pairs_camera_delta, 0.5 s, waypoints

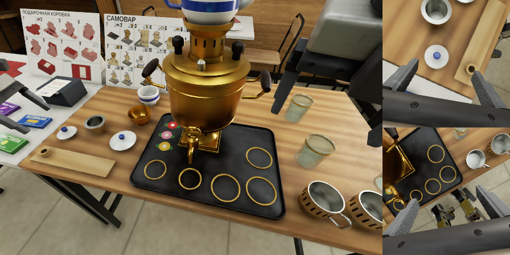R 165 -12 205, 13 51 85, 85 38 -36, 98. L -468 -30 499, 49 61 63, 1 72 -70, 92. Base. Head 0 46. Camera 440, 0 -69 -72

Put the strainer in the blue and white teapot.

R: position x=+0 y=+0 z=+0 rotation rx=+0.0 ry=+0.1 rz=+0.0 | L: position x=+0 y=+0 z=+1 rotation rx=+0.0 ry=+0.0 rz=+0.0 | base forward=-44 left=+5 turn_left=-12.5
